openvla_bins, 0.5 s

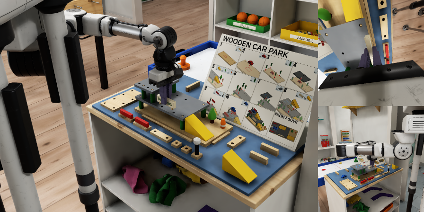R 25 -22 1334, 4 87 49, -72 36 -59, 11. Base. Camera 757, -4 -87 -49

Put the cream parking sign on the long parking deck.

130 133 137 128 128 128 0 128 128 128
